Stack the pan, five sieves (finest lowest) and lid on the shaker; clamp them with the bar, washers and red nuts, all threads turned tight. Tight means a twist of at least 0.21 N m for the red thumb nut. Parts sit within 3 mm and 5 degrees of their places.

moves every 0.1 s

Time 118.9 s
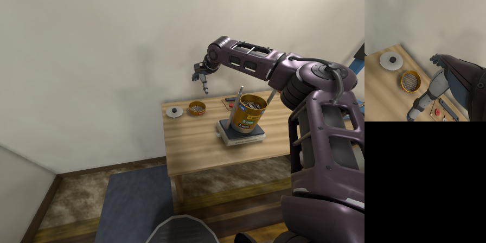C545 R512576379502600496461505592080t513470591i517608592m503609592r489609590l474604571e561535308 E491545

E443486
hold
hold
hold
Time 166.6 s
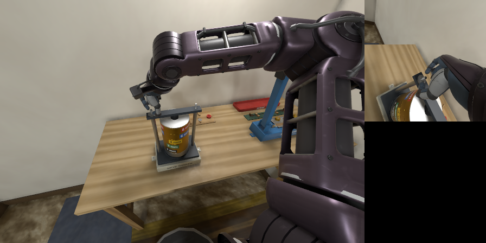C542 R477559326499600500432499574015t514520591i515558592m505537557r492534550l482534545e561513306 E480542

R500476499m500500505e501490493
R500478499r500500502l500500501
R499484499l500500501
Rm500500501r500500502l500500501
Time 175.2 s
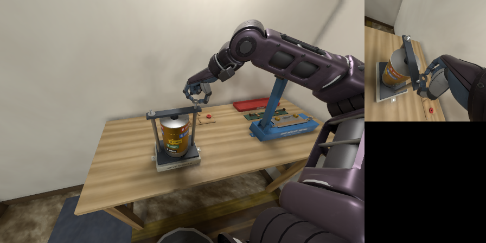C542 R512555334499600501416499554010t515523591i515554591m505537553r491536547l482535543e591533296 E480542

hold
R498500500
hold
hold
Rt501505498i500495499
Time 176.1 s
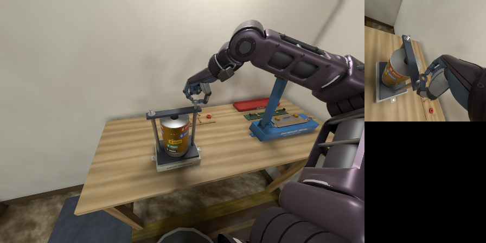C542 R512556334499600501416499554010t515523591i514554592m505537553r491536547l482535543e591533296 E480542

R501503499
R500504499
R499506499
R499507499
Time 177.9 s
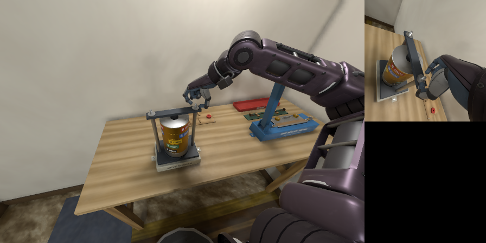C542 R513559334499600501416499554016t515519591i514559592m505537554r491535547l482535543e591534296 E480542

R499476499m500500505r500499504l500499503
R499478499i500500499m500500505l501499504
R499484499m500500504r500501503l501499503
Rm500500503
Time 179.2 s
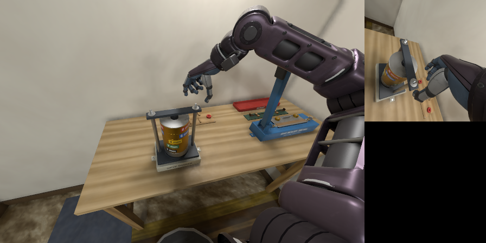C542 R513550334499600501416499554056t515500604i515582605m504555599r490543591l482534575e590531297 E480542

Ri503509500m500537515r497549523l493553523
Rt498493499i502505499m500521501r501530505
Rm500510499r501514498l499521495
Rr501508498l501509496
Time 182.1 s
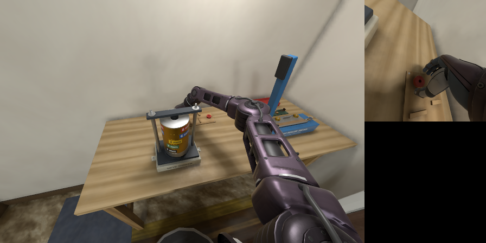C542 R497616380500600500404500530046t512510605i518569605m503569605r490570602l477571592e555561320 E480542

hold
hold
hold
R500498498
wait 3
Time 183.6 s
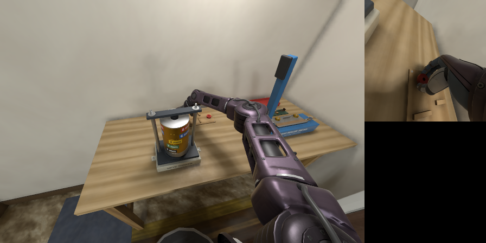C542 R497620380500600500404500530023t513523604i518558605m503559605r490554602l476556592e554562320 E480542

Ri499491498
hold
hold
R499491498
R498482496
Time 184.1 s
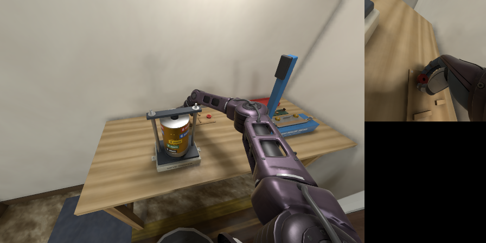C542 R497619380500600500404500530023t513522604i518558605m504559605r490552602l477554592e554562320 E480542

R495469491
R493460485
R490453479
R488451475e513468495
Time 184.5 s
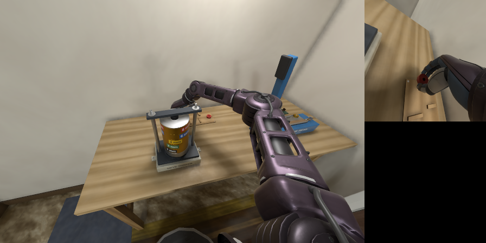C542 R494604375500600500405500530023t513522604i518558605m504559605r490552602l477554592e559553319 E480542

R486451471
R485452469
R485452469
R485452471
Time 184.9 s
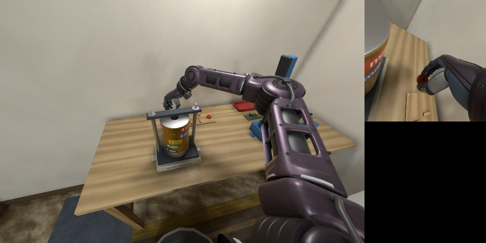C542 R489585363500600500405500530023t513522604i518558605m504559605r490552602l477554592e563541317 E480542

R485454470
R485455467e500472492
R486458462
R487460458
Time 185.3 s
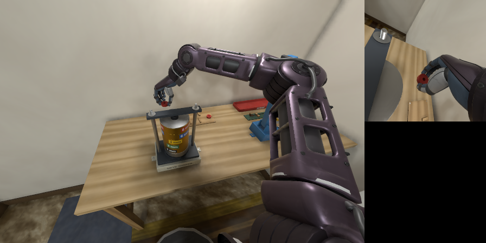C542 R483566350500600500405500530023t513522604i518558605m504559605r490552602l477554592e564530313 E480542

R488464456
R489468456
R490473457
R492480462e500481490
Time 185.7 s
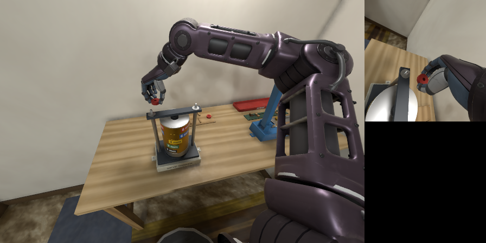C542 R479553333500600500405500530023t513522604i518558605m504559605r490552602l477554592e564522310 E480542

R494489472
R496497482
R498502492
hold
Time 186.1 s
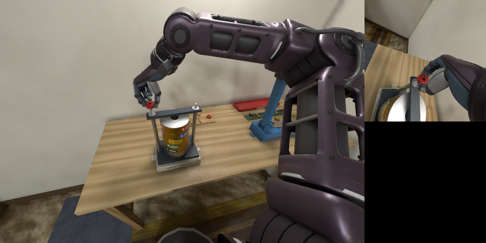C542 R477551325500600500405500530023t513522604i518558605m504559605r490552602l477554592e564518308 E480542

R499500499
hold
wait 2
Rm500494498
R499501500
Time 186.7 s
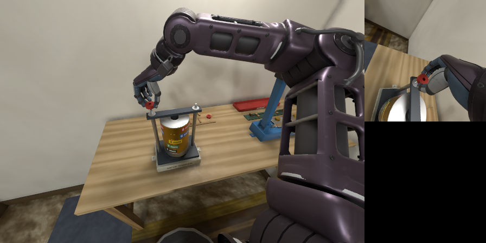C542 R477551325500600500404500530023t513522604i518557605m503558605r490552602l477554592e564518308 E480542

hold
hold
hold
R499500498501500501500
hold
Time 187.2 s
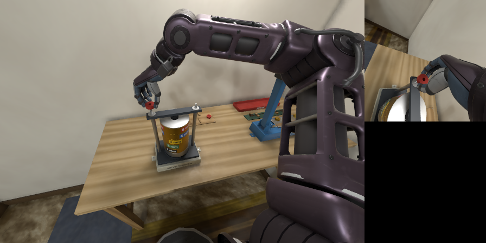C542 R477551325499600500404499530023t512522604i518557605m503558605r490552602l477554592e565518308 E480542

R499502498501500501500
R499504498
R499507499
R499508499
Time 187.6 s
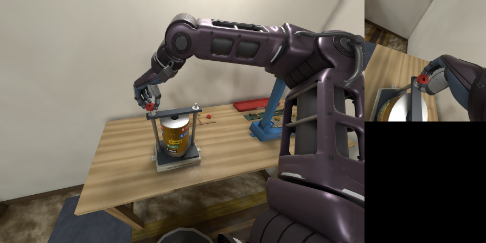C542 R477553324498600501405498530023t512522604i518557605m503558605r490552602l477554592e565519308 E480542

R499508499
R499508499501502500500
R499505499501512500500
R499502499500524500500
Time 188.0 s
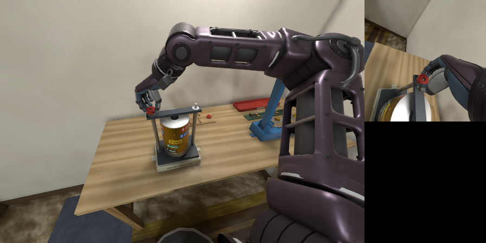C542 R477556325498600501407498535023t512522604i518557605m503558605r490552602l477554592e565519308 E480542

R498501498500538500500e489472487
R498501499500548499500
R498501499500554499500
R497501499500555500500t503512497i500492498e458461479
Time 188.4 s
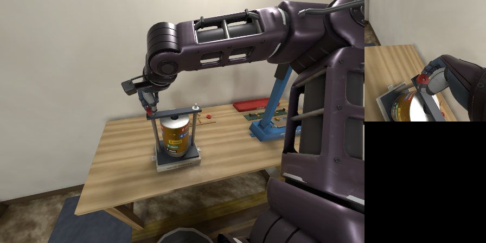C542 R476556325500600502444499583023t511522604i518557605m503558605r490552602l477554592e558507303 E480542

R497501500500555500500e448455468
R498500500501553499500e443460465
R498500500501546499500e448471468
R498501500500535500500e460484477
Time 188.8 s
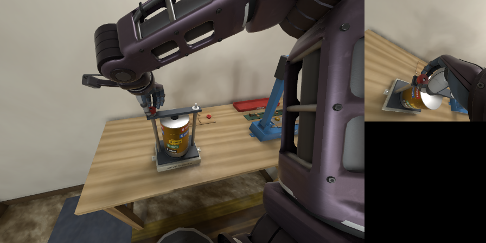C542 R476556325501600502513498599023t511522604i518557605m503558605r490552602l477554592e537492291 E480542

R499500499500520500500t505512497
hold
hold
hold
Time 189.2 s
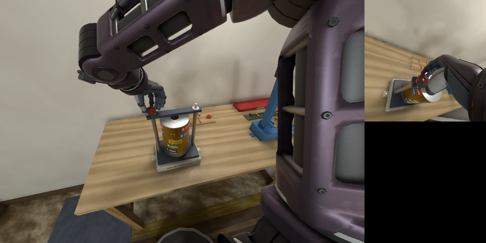C542 R476556325501600502530498595023t513522604i518557605m503558605r490552602l477554592e531490287 E480542

R499501500499500500500t502509498i499494499m500496499
R500501502498500501500t501503500i500498500m500499500
R502501505498500501500t500499500i500501500m500501500r500501500l500501500
R503501508t500497500i500503500m500504500r500504500l500504500
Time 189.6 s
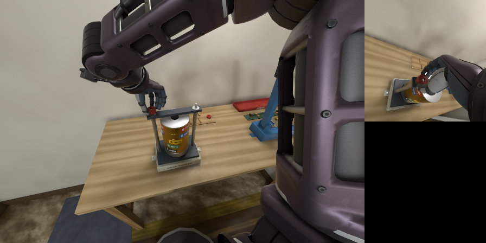C542 R477556326500600500530500595026t512519605i518557605m503558605r490553602l477555592e533490289 E480542

R497501511500497500500t500497500i500506500m500506500r500506500l500506500
R492501513500493500500t500499499i500506500r500511500l500510500
R492501516500491500500l500509500
R496501518500491500500t502505500
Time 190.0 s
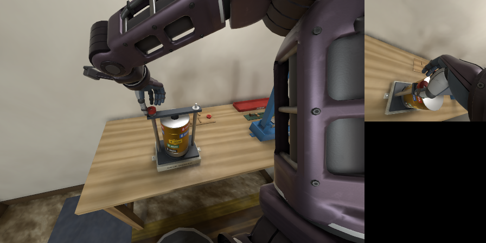C542 R475556331500600500522500597043t512508604i518563605m503564605r490563602l477565592e533492292 E480542

R503501516500492500500t501508500i499501500l500502499
R511500512500492500500t499510500
R515500505501491500500t496510499
R517500498501491499500t492509499
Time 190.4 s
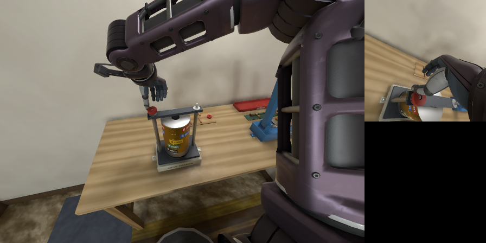C542 R477556335499600500511500599035t522516604i517564605m503564605r490565602l477566591e539494294 E480542

R514500490500491499500
R508500484500491500500t489497500e515497494
R498500481500490500500t492492501
R490500482500490500500t495489502
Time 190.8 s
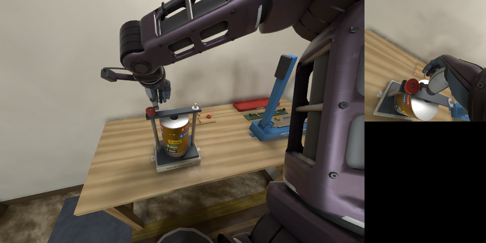C542 R480556331500600500499500600026t508525602i517564605m503564605r490565602l477567591e544493292 E480542

R484500488500491499500t499488502
R481500494500491500500t504489502
R481501502500491500500t508493501
R484500509500491500500t510498501
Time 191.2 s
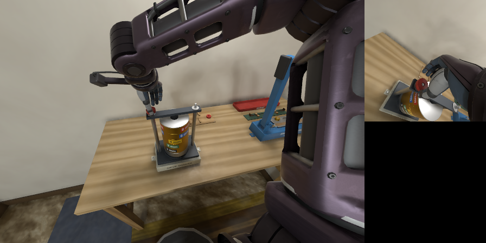C542 R474556329500600500487500599044t505508604i517564605m503564605r490565602l477567591e542494294 E480542

R490500514500491500500t510504501
R496500516500492500500t508508501
R504501515500492500500t504512500
R510501511501491500500t499514500
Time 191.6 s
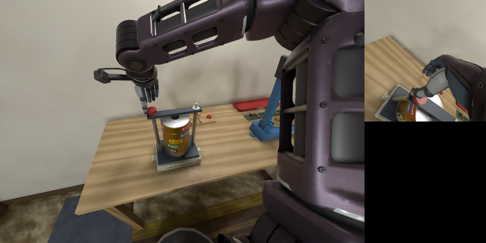C542 R472556334500600500475501597045t521507605i517564605m503564605r490565602l477567591e544497297 E480542

R515501504501491500500t495512499
R517501497500491500500t488511499e522503499
R514501490500491500500
R508501484500490500500t486494501
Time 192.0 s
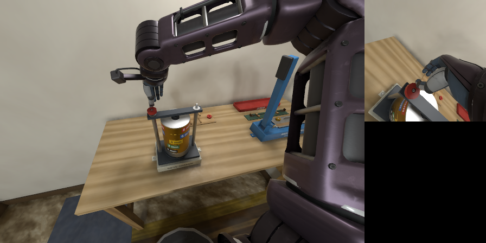C542 R477557333500600500464500593022t518529602i517564605m503564605r490565602l477567591e552499297 E480542

R499500481500490500500t489488502
R491500481500491499500t494483503
R484500486500491499500t500482503
R480500492500491500500t506485502
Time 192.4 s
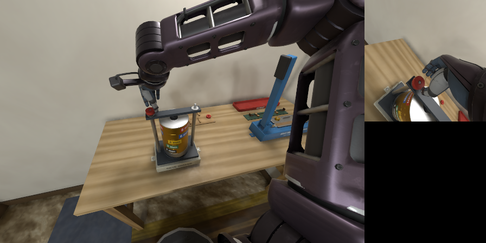C542 R475557328500600500453500588036t500515603i517564605m503564605r490565602l477567591e551499297 E480542

R480500501500491500500t511492502
R484500508500491500500t513500502
R491501513500491500500t511507501
R498501516500491501500t507512501
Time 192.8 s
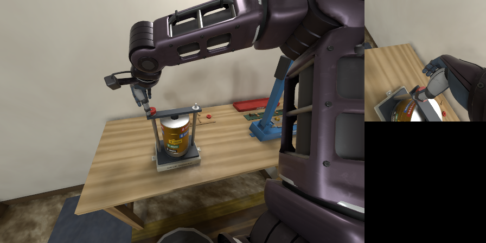C542 R470557330501600500442501582051t515500604i517564605m503564605r490565602l477567591e549502301 E480542

R505500514500492501500t501515500
R511501511501492500500t497516500e516508503
R515501504501491500500t490516500e519506500
R516501498500490500500t484514500
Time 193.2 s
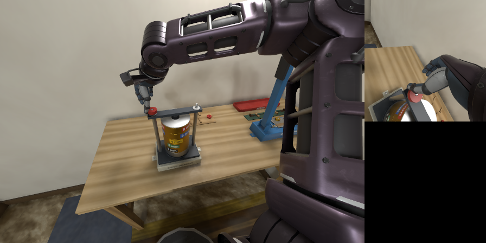C542 R472557333500600500434500575037t533514603i517564605m503564605r490565602l477567591e555505303 E480542

R514501493500490500500t479509500
R511501489500490499500t476501501
R505501488500490499500t474494502
R499501489500491499500t473488502
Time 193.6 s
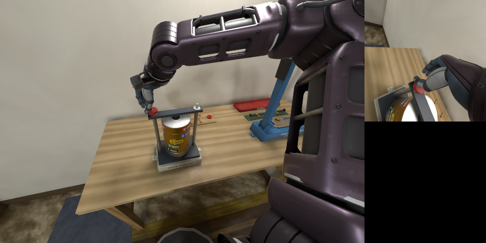C542 R474557327500600500425500566022t526530602i517564605m503564605r490565602l477567591e560506302 E480542

R492502494500491500500t474485501
R488503500500490500500t477488499
R486502507500490500500t481492498
R488501512501491500500
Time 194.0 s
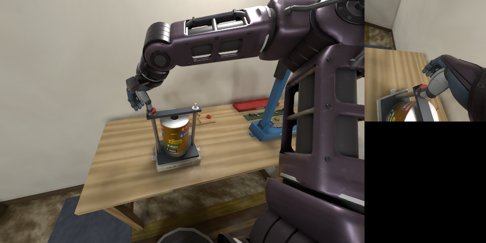C542 R469557326500600499417500556044t510507604i517564605m503564605r490565602l477567591e555508305 E480542

R493501516501491500500t487505498
R500501520501490500500t488512498
R507502520500490500500t485517498
R513502517500490500500t481520497
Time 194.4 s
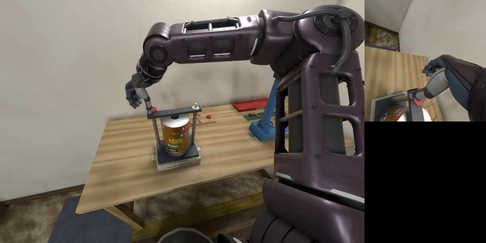C542 R468557330500600499412500547052t523500604i517564605m503564605r490565602l477567591e555512309 E480542

R517502511501490500500t476523497
R518503505501489500500t471523496e519509499
R513503497501489500500t474523496e515506498
R504502488500490500500t490518496e510503498
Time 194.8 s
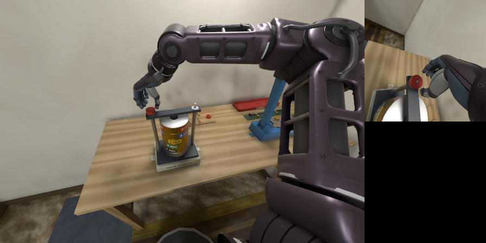C542 R474557329500600500406500535031t499521601i517564605m503564605r490565602l477567591e561515307 E480542

R500499486500494500500t509497502
R500498492t513491504
Rt514490504
Rt514494502
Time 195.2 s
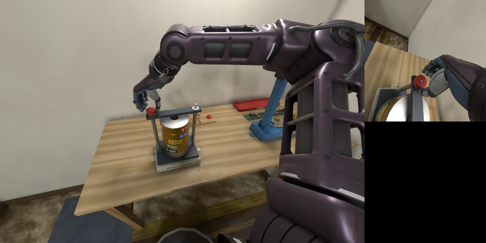C542 R475557326500600500405500530036t506515604i517564605m503564605r490565602l477567591e562515307 E480542

Rt512497501
R495499496t509499500
R491499492t505501500
R486499492t499502500
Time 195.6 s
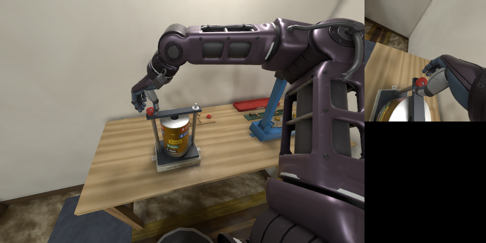C542 R473557325500600500405500530040t518511605i517564605m503564605r490565602l477567591e561515307 E480542

R483499495t497503500
R484500502t495503500
R487500508t495504500
R493500513t494504499
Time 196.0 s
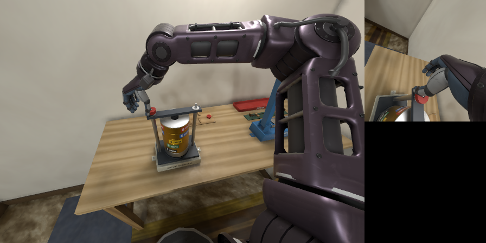C542 R468557325500600500405500530040t518512605i517564605m503564605r490565602l477567591e556514309 E480542

R499501516t493505499
R506501517t490503499
R512501513t489499500
R517502505t490494501
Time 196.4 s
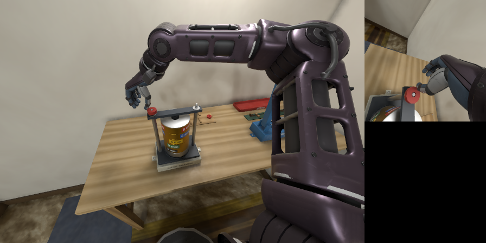C542 R469557330500600500405500531029t513523603i517564605m503564605r490565602l477567591e557516310 E480542

R517501497t494492501
R513500490t498491501e514498494
R507499485t501493500
R500500483t503495500
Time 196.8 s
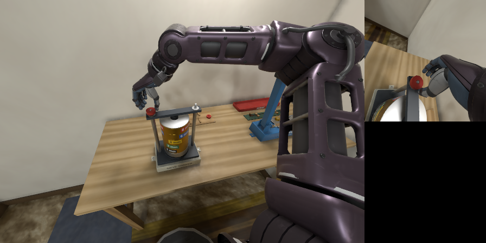C542 R474557328500600500405500530038t505513604i517564605m503564605r490565602l477567591e561516308 E480542

R493500484t505498501
R487500489t506501501
R483499494t507504501
R483499501t506508500
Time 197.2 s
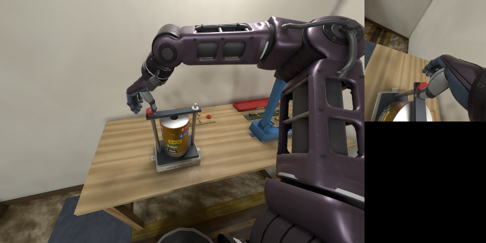C542 R470557323500600500405500530046t511505605i517564605m503564605r490565602l477567591e558514308 E480542

R485500509t504511500
R491501515t501512499
R498501518t497511499
R506501517t493508499
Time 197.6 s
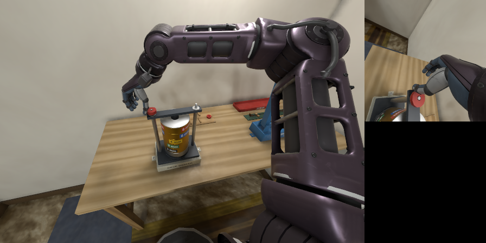C542 R467557328500600500405500530034t521517604i517564605m503564605r490565602l477567591e555515310 E480542

R513501513t491502500e510504500
R517501506t491497500e514503497
R518501498t493492501e516502496
R515501490t496489501e515501495
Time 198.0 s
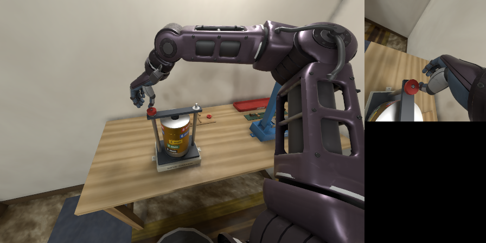C542 R472557331500600500405500530026t509525602i517564605m503564605r490565602l477567591e560516309 E480542

R509500484t500487502
R501500481t503488502
R493500481t506492501
R486500486t507497501
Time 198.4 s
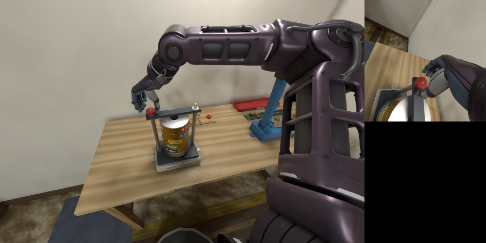C542 R473557325500600500405500530042t508509604i517564605m503564605r490565602l477567591e561515307 E480542

R482499494t506501500
R482500502t504504500
R485500509t502506500
R492500515t499507500
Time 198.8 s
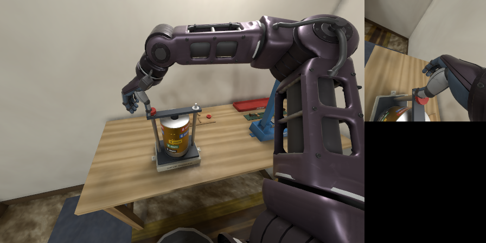C542 R467557325500600500405500530044t517508605i517564605m503564605r490565602l477567591e555514309 E480542

R499500518t497508500
R506501518t493507500
R514501514e511505500
R519501507t490498500e516503497
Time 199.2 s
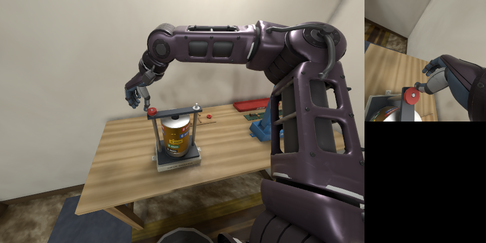C542 R469557331500600500405500531029t517523604i517564605m503564605r490565602l477567591e557516310 E480542

R520501497t491493500
R516501489t494490500
R510500482t498490501
R500499480t502492501
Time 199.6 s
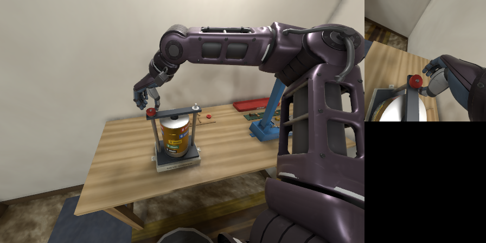C542 R474557328500600500405500530036t507515604i517564605m503564605r490565602l477567591e562516308 E480542

R492499482t504495501
R486500488t505499500
R482500494t504502500
R482500502t503504500
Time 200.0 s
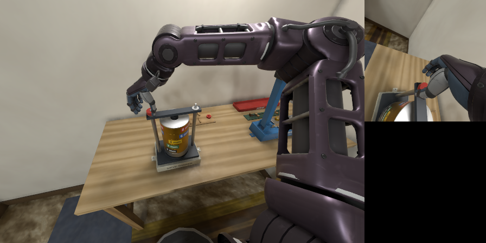C542 R470557323500600500405500530045t511507604i517564605m503564605r490565602l477567591e559514308 E480542

R484500509t502508500e485499504
R490500515t500510500e490502504
R497500519t497511499e497505504
R506501519t493511499e504507503
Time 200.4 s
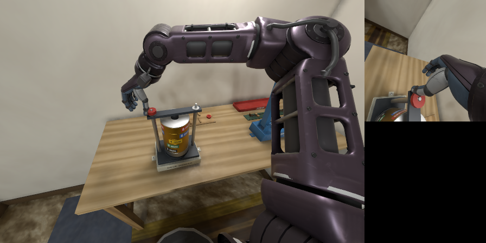C542 R466557327500600500405500530040t523512604i517564605m503564605r490565602l477567591e555515310 E480542

R514501517t491508499e511507501
R519501511t487504500e516506499
R521502501500499500500t486496501e519505497
R518501490t489490502e518502495
